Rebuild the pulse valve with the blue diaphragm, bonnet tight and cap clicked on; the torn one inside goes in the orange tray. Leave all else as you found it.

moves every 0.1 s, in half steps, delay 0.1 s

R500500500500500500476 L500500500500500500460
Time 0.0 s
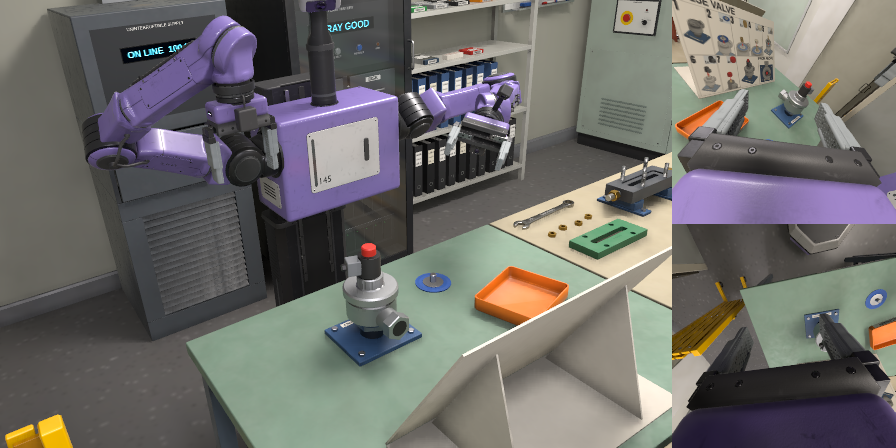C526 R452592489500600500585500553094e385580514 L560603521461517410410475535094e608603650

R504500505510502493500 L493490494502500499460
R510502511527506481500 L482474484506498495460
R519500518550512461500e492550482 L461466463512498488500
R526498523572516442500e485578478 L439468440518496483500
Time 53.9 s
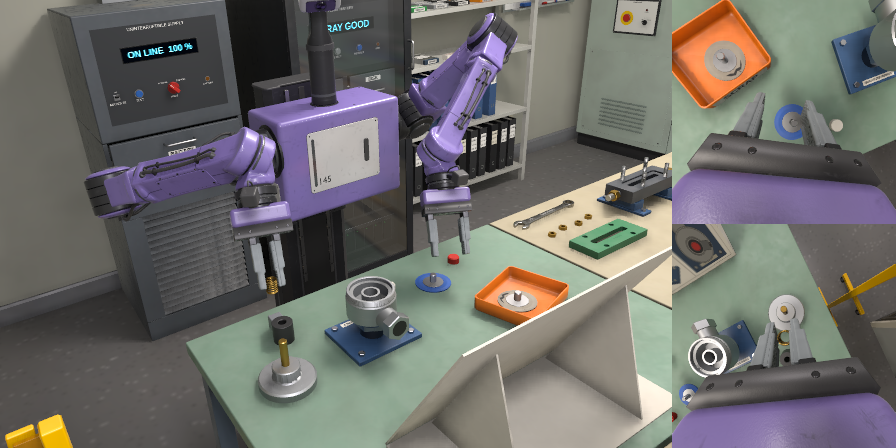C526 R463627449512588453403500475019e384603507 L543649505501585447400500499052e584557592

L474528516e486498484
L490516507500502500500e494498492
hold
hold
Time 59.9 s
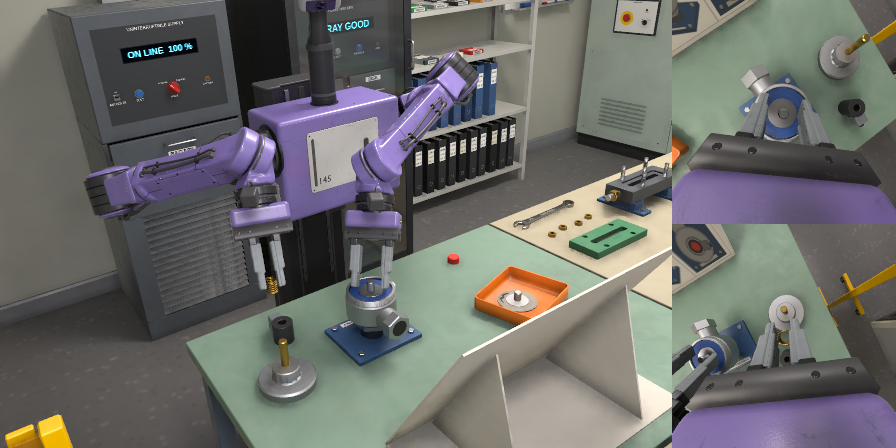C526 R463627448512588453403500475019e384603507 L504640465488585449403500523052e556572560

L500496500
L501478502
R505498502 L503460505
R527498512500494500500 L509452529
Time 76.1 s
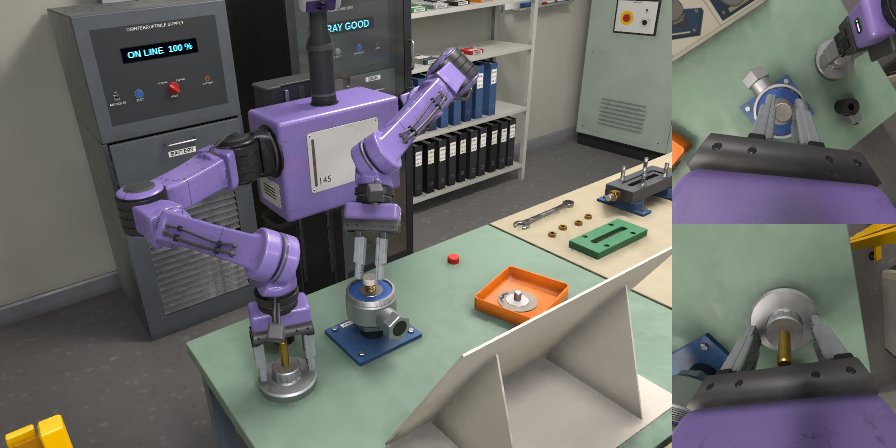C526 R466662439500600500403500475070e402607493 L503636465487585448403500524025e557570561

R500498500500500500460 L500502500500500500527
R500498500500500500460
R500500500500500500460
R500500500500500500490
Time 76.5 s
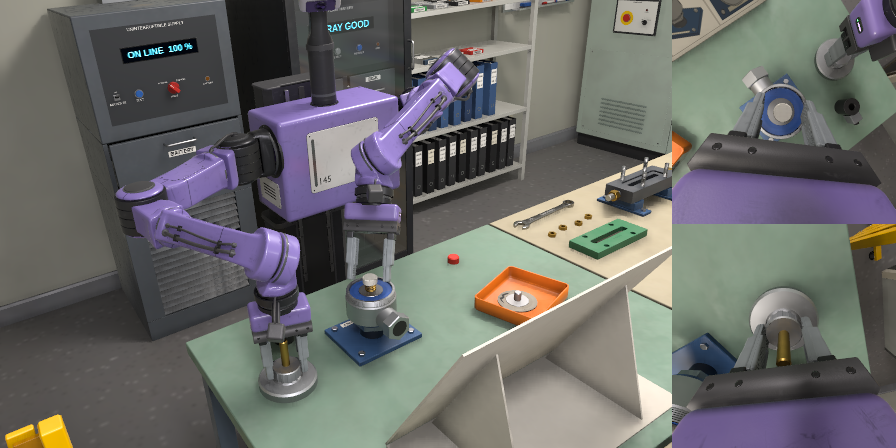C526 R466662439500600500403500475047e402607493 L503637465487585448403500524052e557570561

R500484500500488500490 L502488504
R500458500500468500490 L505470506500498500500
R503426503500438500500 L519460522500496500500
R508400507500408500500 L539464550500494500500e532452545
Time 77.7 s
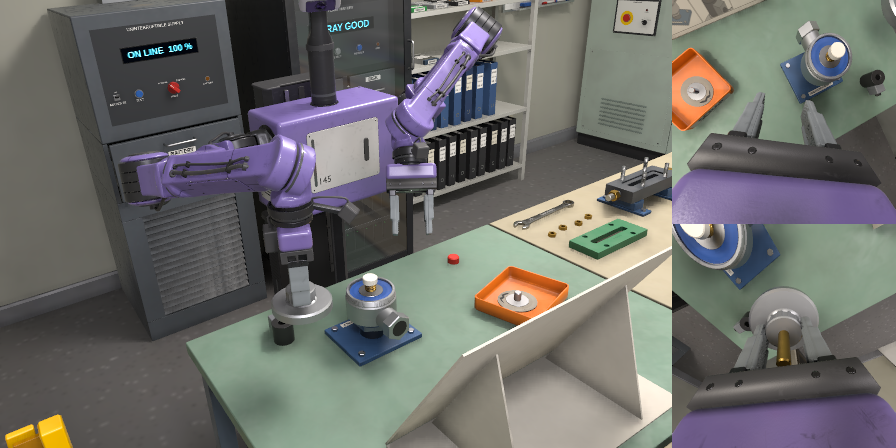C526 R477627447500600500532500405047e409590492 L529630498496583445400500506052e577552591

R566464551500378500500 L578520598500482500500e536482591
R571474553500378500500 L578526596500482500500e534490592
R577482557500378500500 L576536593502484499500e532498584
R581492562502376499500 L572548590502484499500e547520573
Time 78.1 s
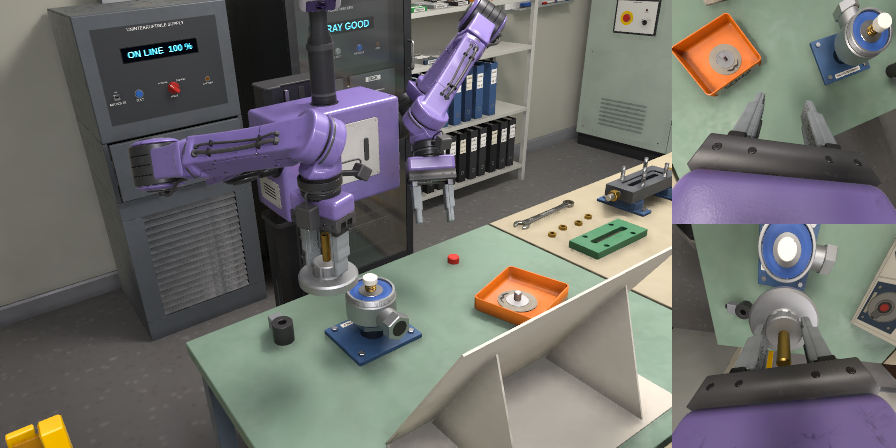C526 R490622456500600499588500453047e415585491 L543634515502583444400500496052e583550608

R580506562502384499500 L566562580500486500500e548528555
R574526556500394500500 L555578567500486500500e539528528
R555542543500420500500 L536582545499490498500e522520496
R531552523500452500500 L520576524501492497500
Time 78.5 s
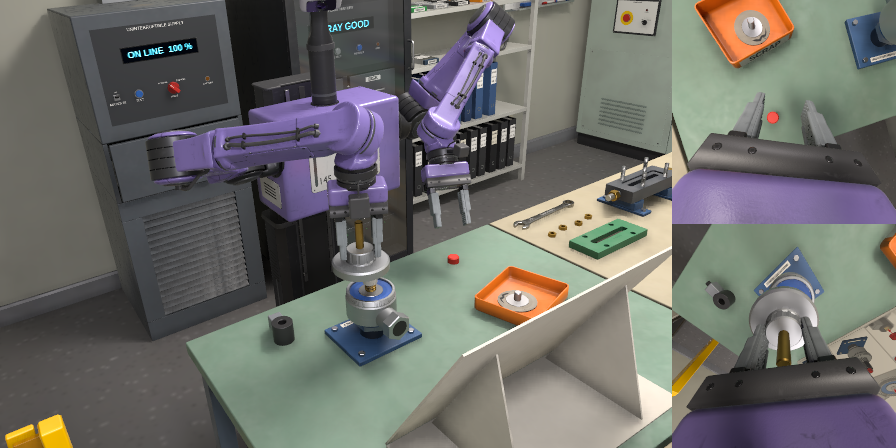C526 R503625467500600500598500518047e423583490 L553647527506583444401499488052e590555615

R508550507502480499500 L506554508
R500548500 L501530502
R498536501
R499526503
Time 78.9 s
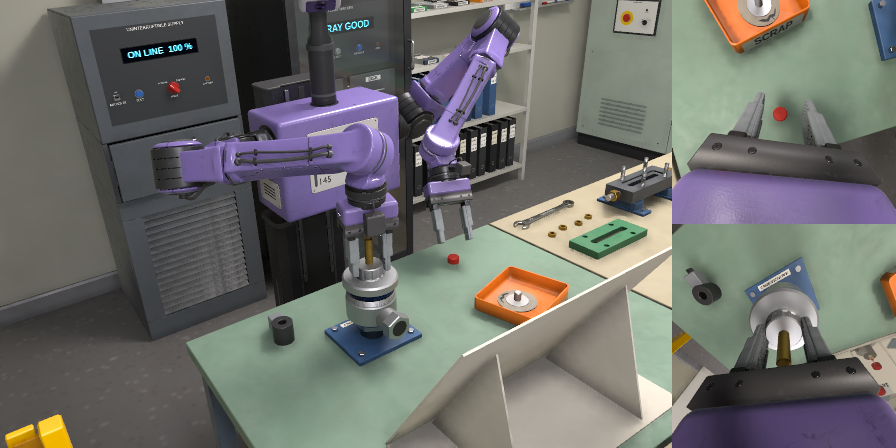C526 R504635467500600501596500527047e423587488 L554654528508583445401500486052e591557610

R499514503
hold
hold
R501500502
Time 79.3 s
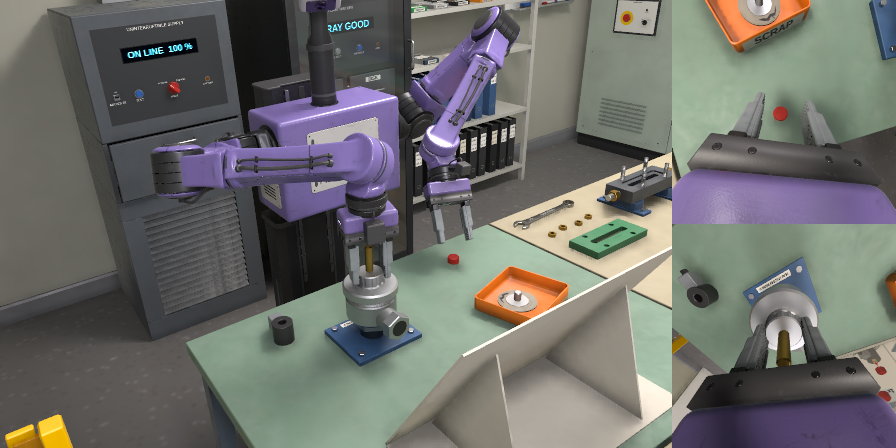C526 R504636468500600500596500526047e423588488 L554654528508583444401500486052e591557610

hold
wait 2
R500500500500548500500
R500500500500598500500e498516496
R498500501500636500500
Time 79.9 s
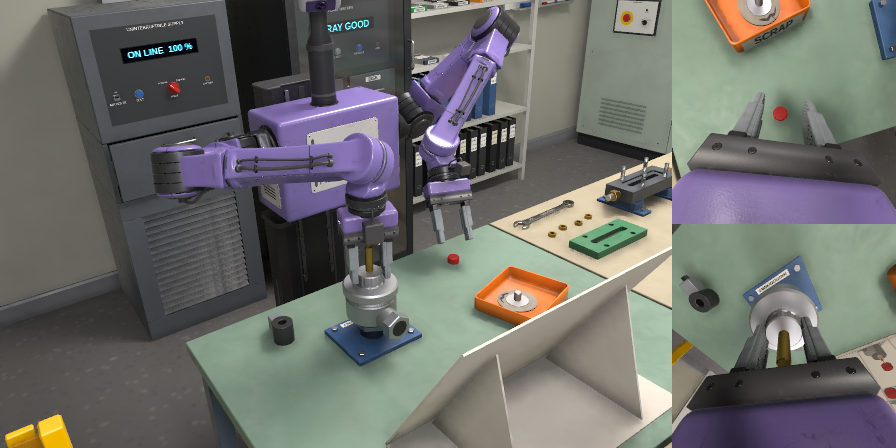C526 R504637468500600500600500502047e423589488 L554654528508583444401500486052e591557610

R498500501500642500500
R498500501500644500500
R498500501500644500500
R499500503500644500500e502520495
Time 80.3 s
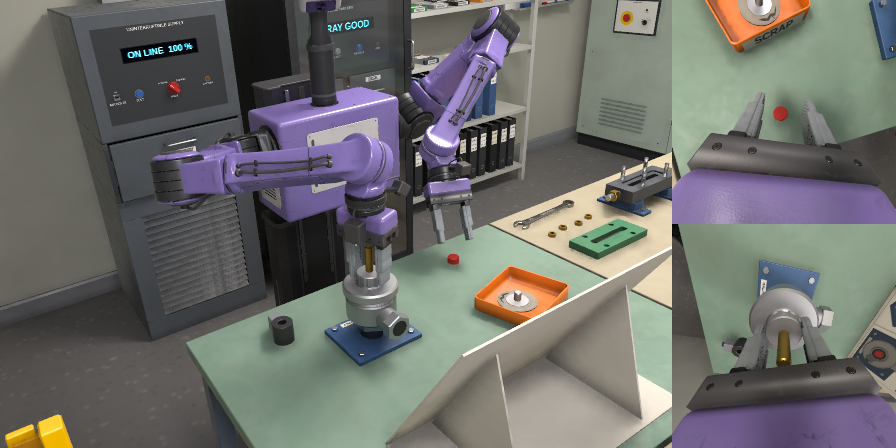C526 R504637468500600500565500424047e423591487 L554654528508583444401500486052e591557610

R499500503500644500500
R501500502500644500500
R501500502500644500500
R501500502500642500500
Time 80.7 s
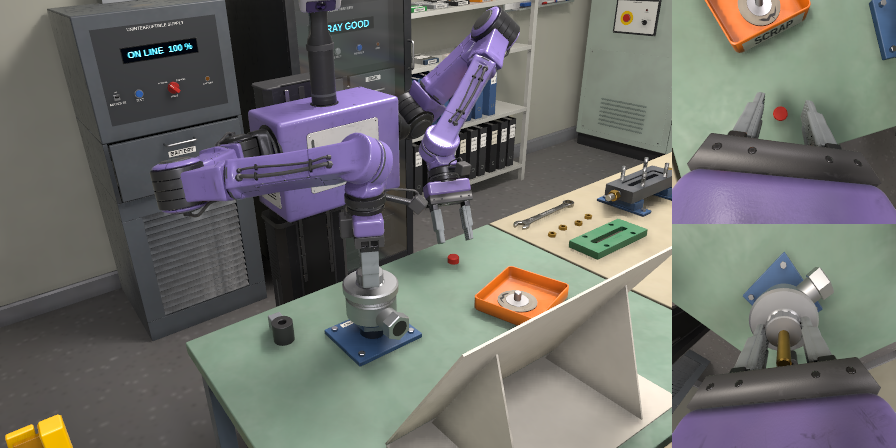C526 R504637468500600500482500402047e423595487 L554654528508583444401500486052e591557610

R501500502500642500500e506522495
R501500502500642500500
R501500502500644500500
R501500502500644500500
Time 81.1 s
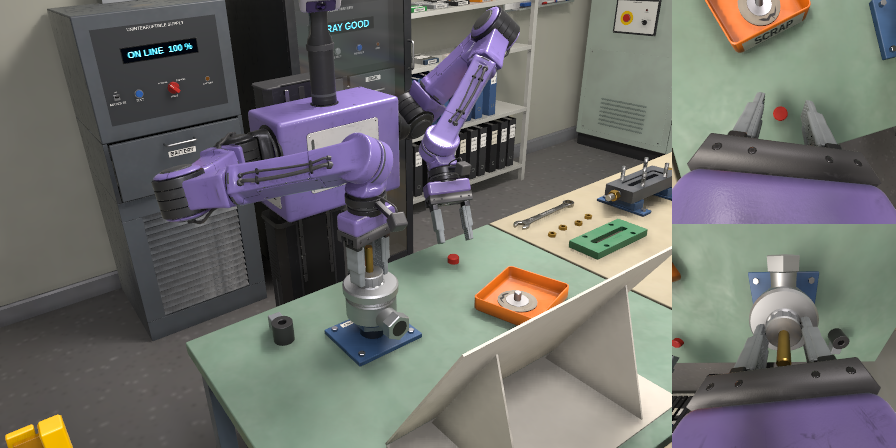C526 R504637468500600500413500452047e423599486 L554654528508583444401500486052e591557610

R501500502500644500500e509524496
R501500502500644500500
R501500502500644500500
R501500502500644500500
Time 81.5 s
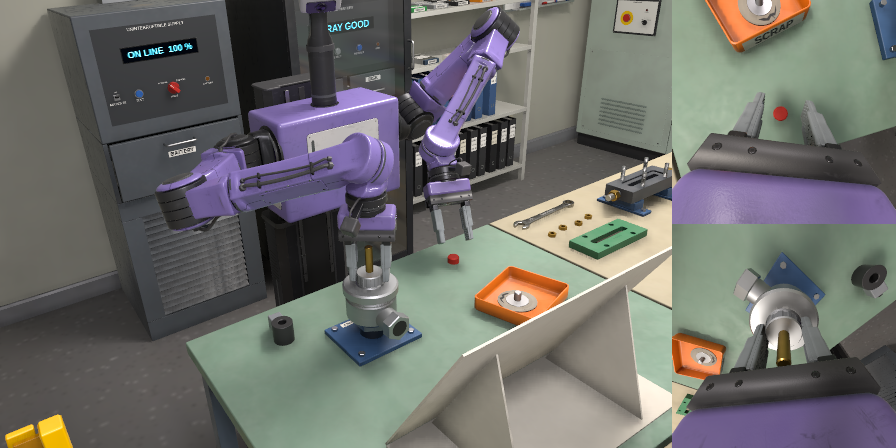C526 R504637468500600500407500538047e425603485 L554654528508583445401500486052e591557610

R502500499500642500500
R500500500500642500500e509532496
R500500500502634499500
R500500500502594499500
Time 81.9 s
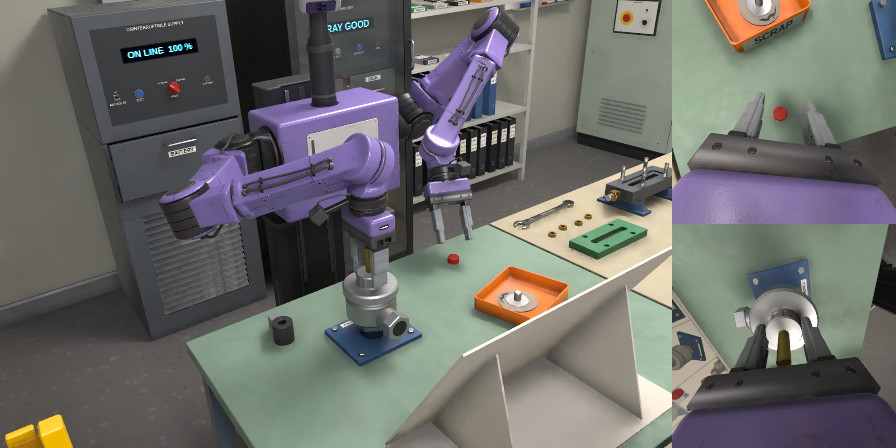C526 R504637468500600500469500595047e426608485 L554654528508583444401500486052e591557610

R501500502502548499500
hold
hold
hold
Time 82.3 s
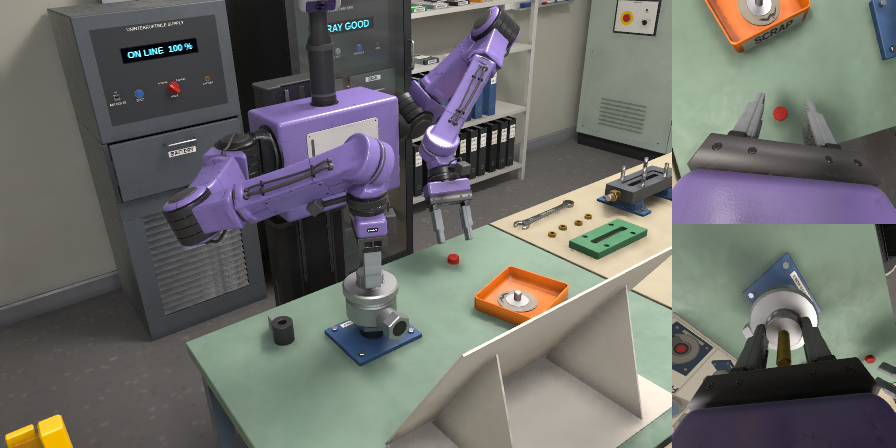C526 R504637468500600500490500599047e427609485 L554654528508583444401500486052e591557610

R501502502500500500515
hold
hold
hold
R500500500502492499500
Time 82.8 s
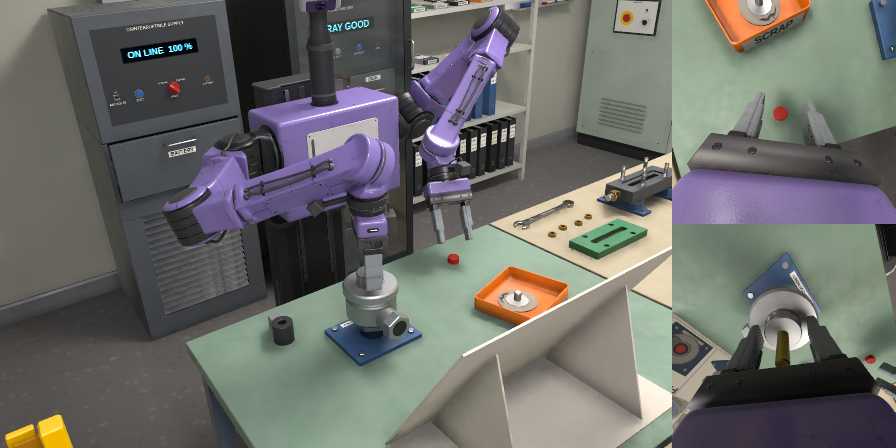C526 R504637468500600500490500599062e427609485 L554654528508583444401500486052e591557610

R499500498502450499500
R499500498500404500500
R500500500500368500500
R500498500500358500500
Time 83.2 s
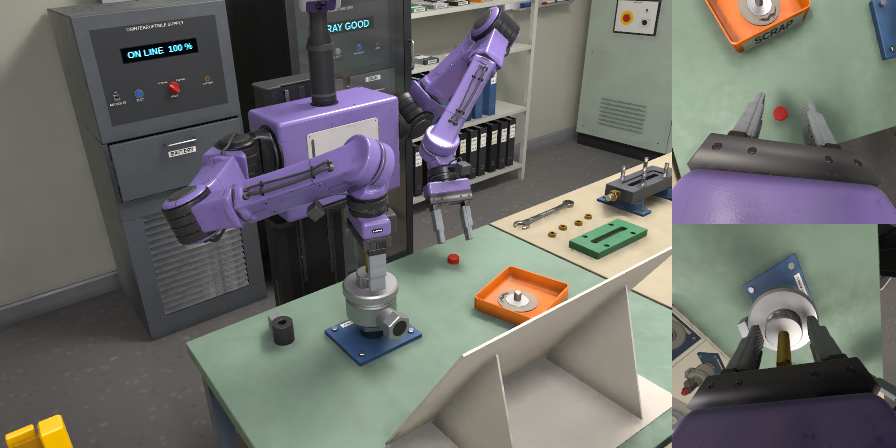C526 R504637468500600500456500590062e426606485 L554654528508583444401500486052e591557610

R500498500500356500500
R497498499499356498500
R498498501499356498500e495478503
R498498501500356500500
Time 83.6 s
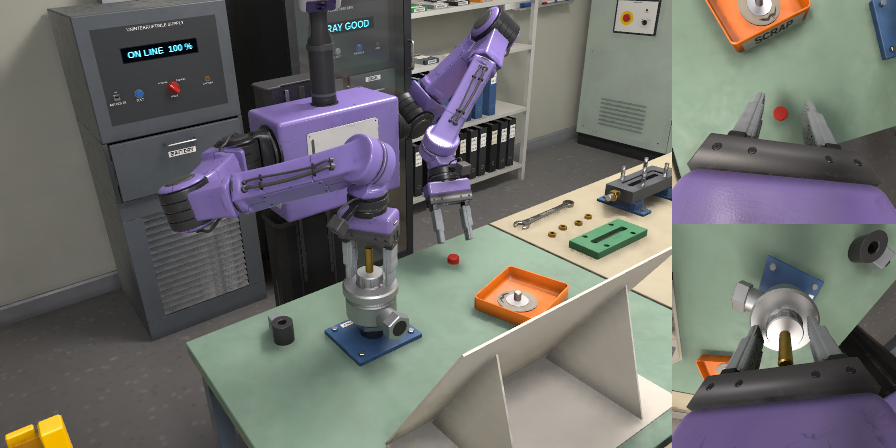C526 R504637468500600500402500522062e424601485 L554654528508583444401500486052e591557610

R500500500500358500500
R502500499500358500500
R500500500500356500500
R500498500500356500500e497484503
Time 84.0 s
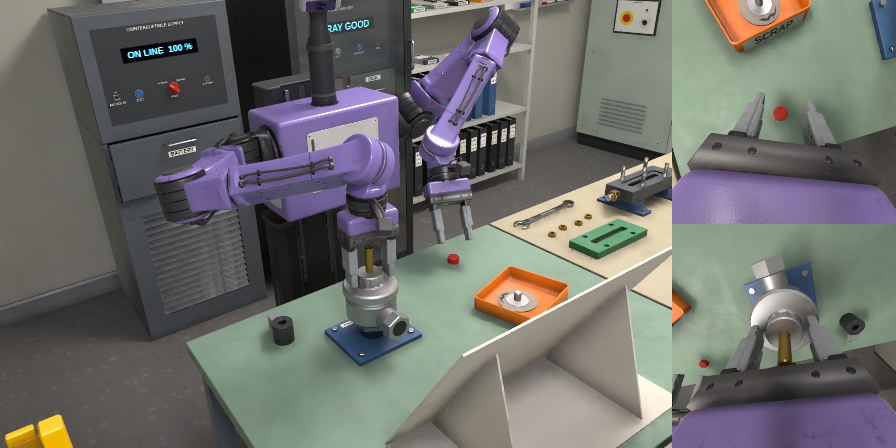C526 R504637468500600500421500439062e424597486 L554654528508583444401500486052e591557610

R498498501502356499500
R500498500502356499500
R500498500500356500500
R500498500500356500500
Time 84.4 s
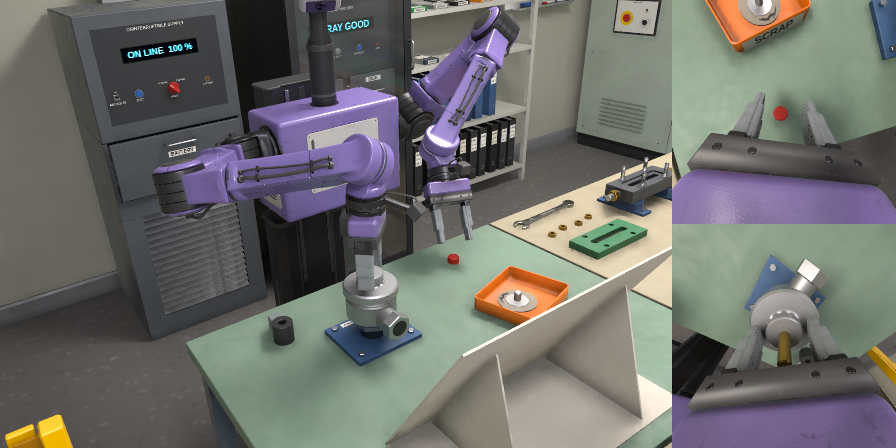C526 R504637468500600500498500400062e423594487 L554654528508583444401500486052e591557610

R500498500500356500500
R500500500500356500500e499488503
R500500500500356500500
R500500500500358500500
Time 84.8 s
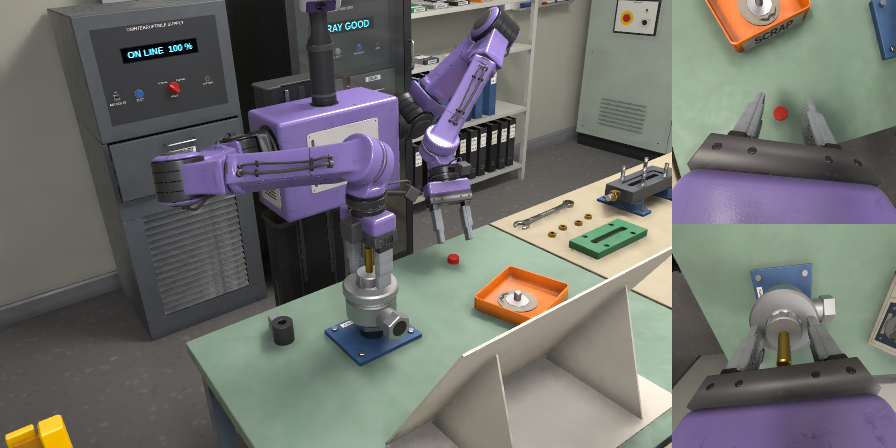C526 R504637468500600500576500435062e423591487 L554654528508583444401500486052e591557610

R500500500500358500500
R500500500500364500500
R499498503500404500500
hold
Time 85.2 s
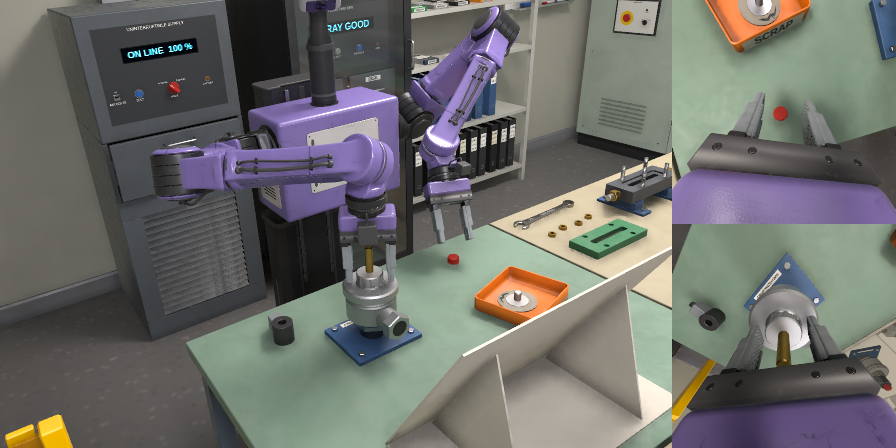C526 R504637468500600500599500515062e423588488 L554654528508583444401500486052e591557610

hold
hold
hold
R500500500500500500460
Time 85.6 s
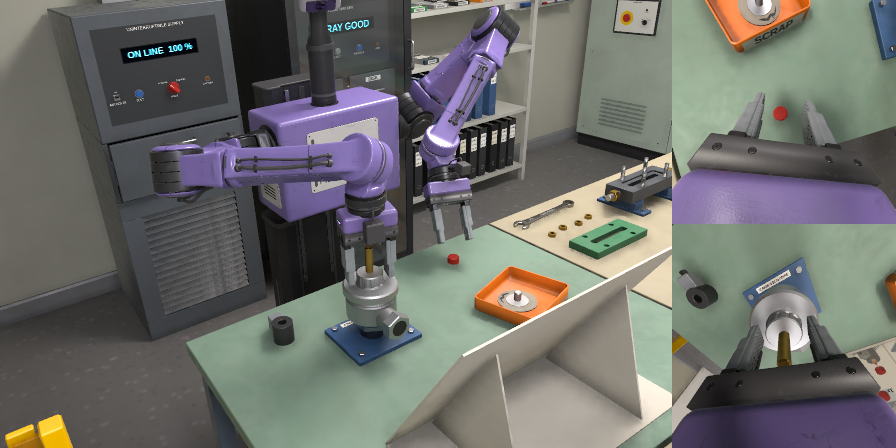C526 R504637468501600500597500526062e422588488 L554654528508583444401500486052e591557610

R500500500500500500460
R500500500500500500460
R500500500500500500490
R500500500500526500490e503510497
R500500500500574500490
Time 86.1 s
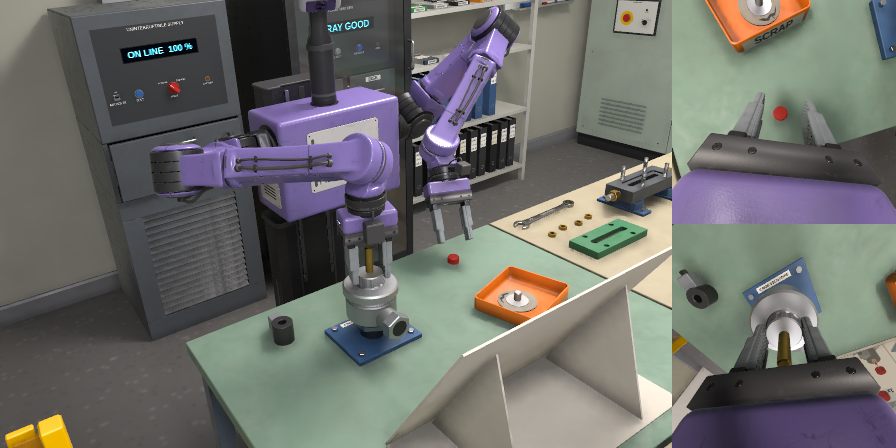C526 R504637468500600500597500526047e422588488 L554654528508583444401500486052e591557610

R500500500500616500500
R500500500500638500500
R500500500500642500500
R500500500500644500500e502518495
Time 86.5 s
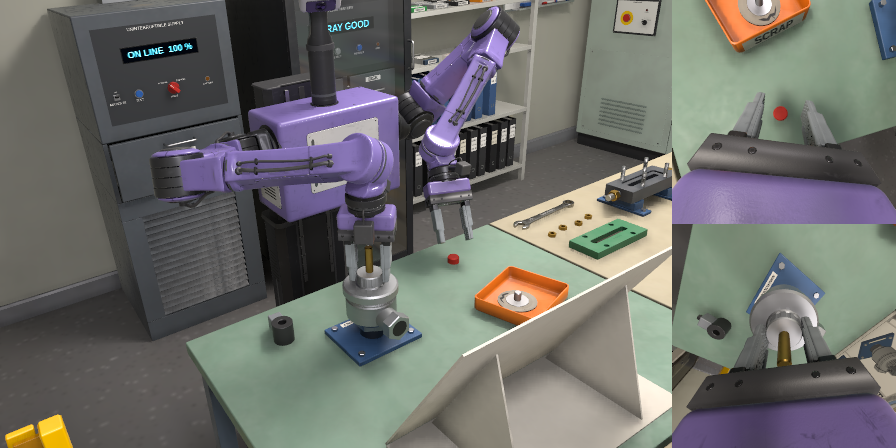C526 R504637468500600500591500459047e423590488 L554654528508583444401500486052e591557610

R500500500500644500500
R500500500500644500500
R500500500500644500500
R500500500500642500500
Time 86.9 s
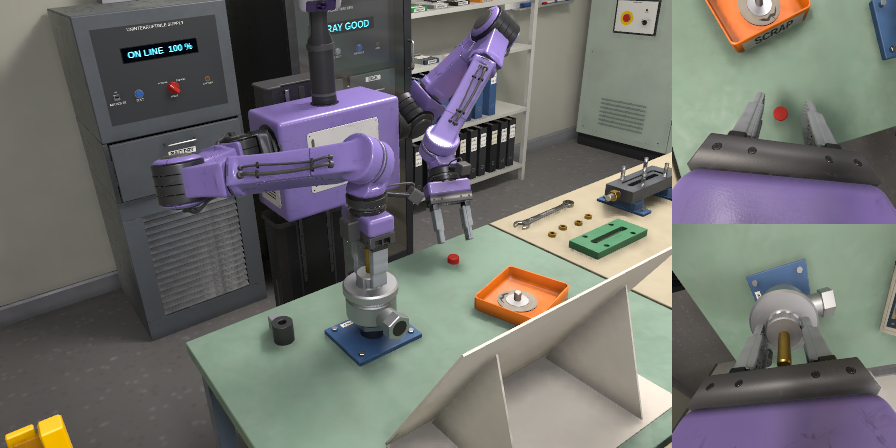C526 R504637468500600500526500403047e423593487 L554654528508583444401500486052e591557610

R500500500500642500500e500526496
R500500500500644500500
R500500500500644500500
R500500500500644500500
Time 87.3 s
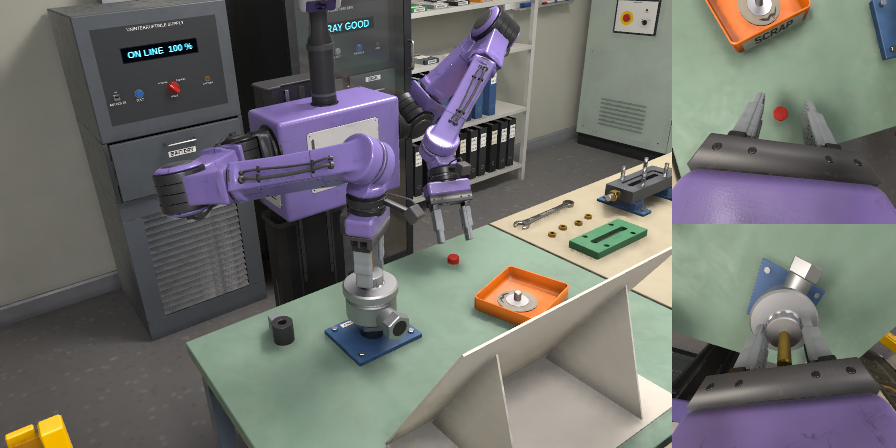C526 R504637468500600500441500419047e424597486 L554654528508583444401500486052e591557610

R500500500500642500500
R500500500500644500500
R498500501500644500500
R498502501500644500500e503530497
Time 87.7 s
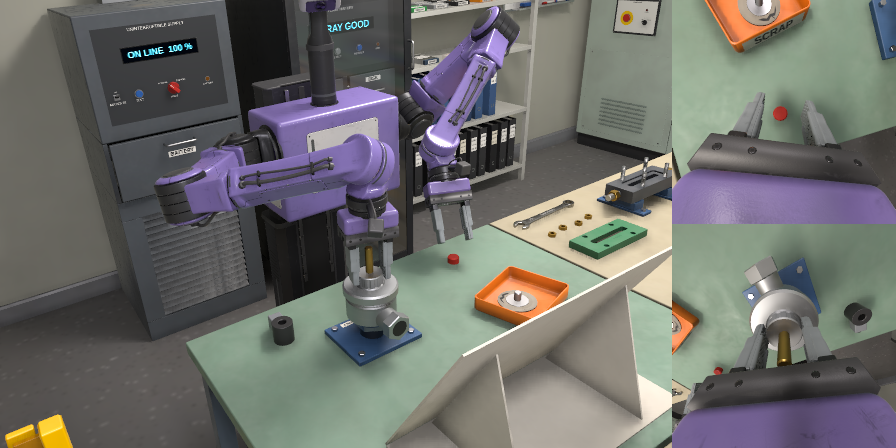C526 R504637468500600500400500494047e424601485 L554654528508583444401500486052e591557610

R498502501500642500500
R498502501500642500500
R500502500500644500500
R501502502500644500500
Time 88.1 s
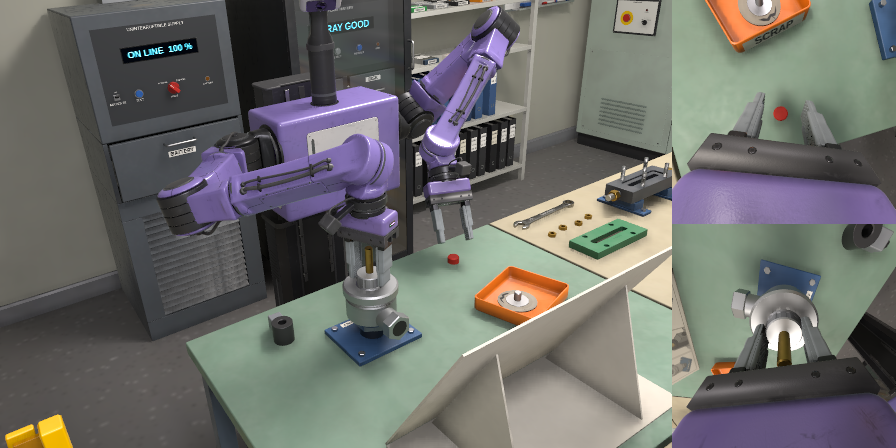C526 R504637468500600500432500573047e425606485 L554654528508583444401500486052e591557610

R501502502500618500500
R500500500500570500500
hold
hold
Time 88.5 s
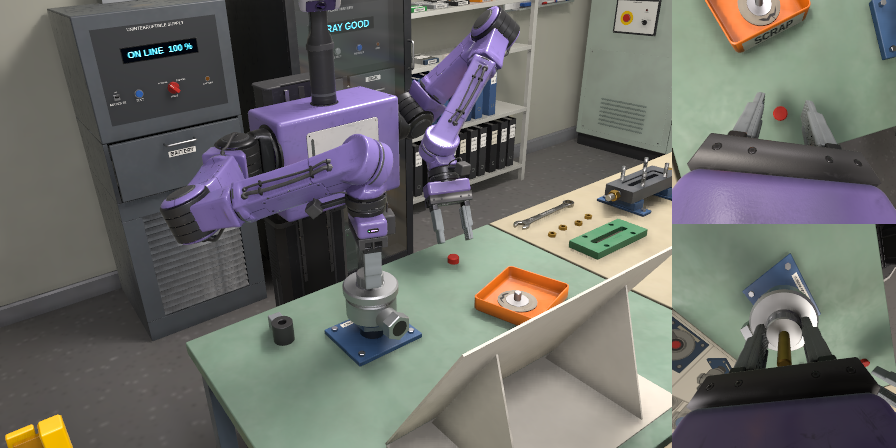C526 R504637468500600500489500599047e426608485 L554654528508583444401500486052e591557610

hold
R500500500500500500515
hold
hold
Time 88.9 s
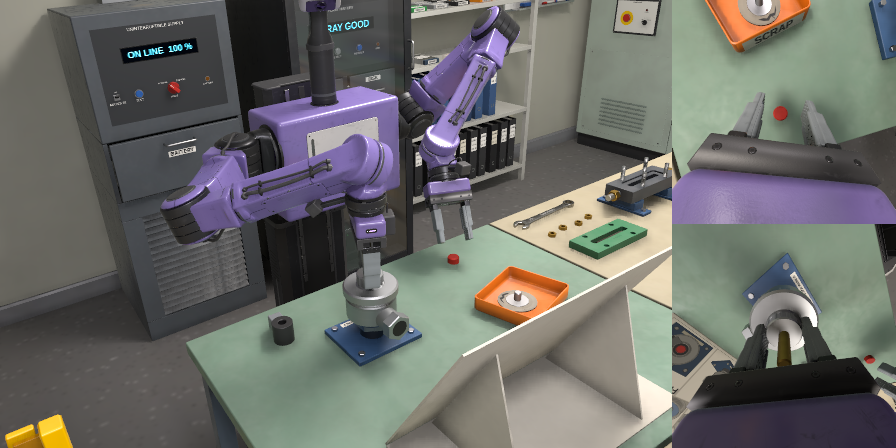C526 R504637468500600500490500599062e426608485 L554654528508583444401500486052e591557610

hold
R501500502500492500500
R500500500500450500500
R500500500500404500500
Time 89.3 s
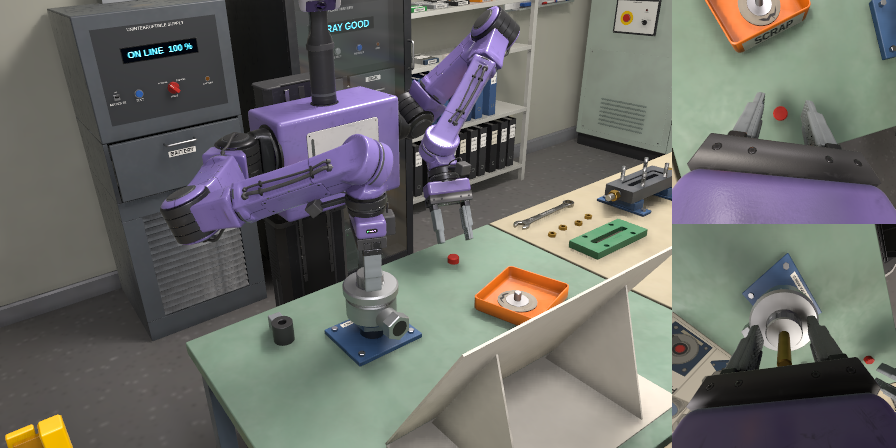C526 R504637468500600500482500598062e426608485 L554654528508583444401500486052e591557610

R500500500500370500500e492482502
R498500501500358500500
R500500500500356500500
R500500500500356500500
